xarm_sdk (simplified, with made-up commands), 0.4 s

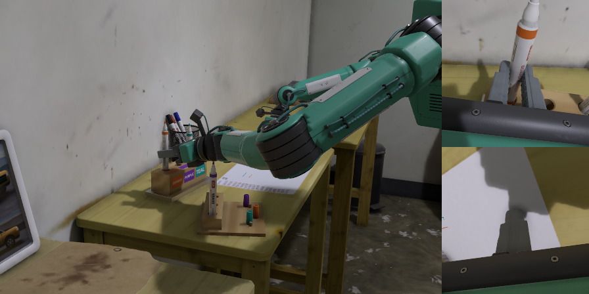R 649 -79 16, 0 43 -90, 0 -90 -43, 0. L 706 385 120, 96 8 -26, 8 -100 0, 15. Camera -248 1451 550, 56 -78 -28, -81 -59 2
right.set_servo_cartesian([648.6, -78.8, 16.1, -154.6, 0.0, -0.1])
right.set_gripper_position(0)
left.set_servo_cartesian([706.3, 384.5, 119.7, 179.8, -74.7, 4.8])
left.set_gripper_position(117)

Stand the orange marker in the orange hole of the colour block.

right.set_servo_cartesian([648.3, -78.6, 13.2, -154.6, 0.0, 0.0])
right.set_gripper_position(3)
left.set_servo_cartesian([706.7, 384.1, 108.9, 179.8, -74.7, 4.8])
left.set_gripper_position(2)
